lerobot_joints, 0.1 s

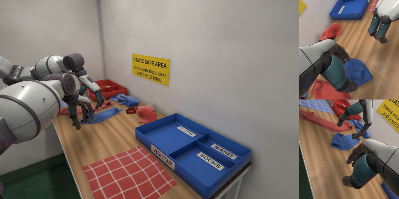R joints 26 48 -42 121 43 -62 11, 513 -136 90, 0 0 -100, 75 66 0, 44, tips 21 26 153, 30 90 155, 6 90 154. L joints 42 28 -47 106 40 -85 14, 597 37 106, -18 14 -97, -78 59 23, 74, tips 21 -11 153, 30 -105 154, 6 -105 155. Torso joints 569. Base. Camera 382 -884 477, 54 76 -36, 82 -57 1
{"right_j1.pos": 26.3, "right_j2.pos": 48.4, "right_j3.pos": -41.8, "right_j4.pos": 121.5, "right_j5.pos": 42.9, "right_j6.pos": -61.6, "right_j7.pos": 10.7, "right_grip.pos": 37, "right_thumb_x.pos": 21.4, "right_thumb_y.pos": 25.7, "right_thumb_z.pos": 153.3, "right_index_x.pos": 29.8, "right_index_y.pos": 90.1, "right_index_z.pos": 154.8, "right_middle_x.pos": 5.9, "right_middle_y.pos": 90.3, "right_middle_z.pos": 154.3, "left_j1.pos": 41.7, "left_j2.pos": 27.8, "left_j3.pos": -46.7, "left_j4.pos": 105.5, "left_j5.pos": 39.7, "left_j6.pos": -84.6, "left_j7.pos": 14.0, "left_grip.pos": 62, "left_thumb_x.pos": 20.8, "left_thumb_y.pos": -10.7, "left_thumb_z.pos": 153.4, "left_index_x.pos": 30.0, "left_index_y.pos": -105.3, "left_index_z.pos": 154.5, "left_middle_x.pos": 5.9, "left_middle_y.pos": -105.5, "left_middle_z.pos": 154.8, "t1.pos": 568.8, "forward.pos": 0.0, "left.pos": 0.0, "turn_left.pos": 0.0}

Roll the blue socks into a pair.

{"right_j1.pos": 26.4, "right_j2.pos": 48.4, "right_j3.pos": -41.8, "right_j4.pos": 121.5, "right_j5.pos": 42.8, "right_j6.pos": -61.7, "right_j7.pos": 10.7, "right_grip.pos": 37, "right_thumb_x.pos": 21.5, "right_thumb_y.pos": 25.3, "right_thumb_z.pos": 153.3, "right_index_x.pos": 30.1, "right_index_y.pos": 90.4, "right_index_z.pos": 154.3, "right_middle_x.pos": 5.9, "right_middle_y.pos": 90.3, "right_middle_z.pos": 154.3, "left_j1.pos": 37.3, "left_j2.pos": 31.1, "left_j3.pos": -44.9, "left_j4.pos": 110.6, "left_j5.pos": 37.3, "left_j6.pos": -77.7, "left_j7.pos": 14.3, "left_grip.pos": 63, "left_thumb_x.pos": 20.9, "left_thumb_y.pos": -10.4, "left_thumb_z.pos": 153.4, "left_index_x.pos": 29.9, "left_index_y.pos": -105.0, "left_index_z.pos": 154.5, "left_middle_x.pos": 5.9, "left_middle_y.pos": -105.7, "left_middle_z.pos": 154.8, "t1.pos": 568.8, "forward.pos": -0.1, "left.pos": -0.1, "turn_left.pos": 0.0}
